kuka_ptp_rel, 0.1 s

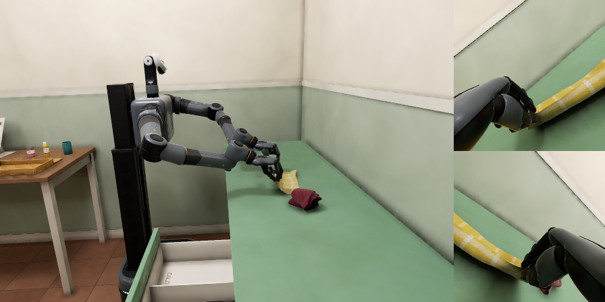R joints 11 77 -34 108 2 -38 84, 629 -398 874, 43 -7 -90, 88 -18 44, 0, tips 16 32 123, 23 47 124, 6 46 124, -14 43 56. L joints 81 17 -96 77 15 -59 103, 668 -160 872, 41 -8 -91, -89 17 -42, 0, tips 18 -41 123, 24 -56 123, 6 -48 125, -14 -43 56. Torso joints 590. Base. Camera 366 -1622 1338, 4 96 -26, 100 -5 -4

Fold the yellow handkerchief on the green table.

R: PTP_REL {A1 -3.35, A2 0.21, A3 1.31, A4 1.53, A5 -2.82, A6 -0.07, A7 2.04}
L: PTP_REL {A1 -1.07, A2 0.81, A3 -0.47, A4 2.62, A5 -1.65, A6 -1.75, A7 1.21}
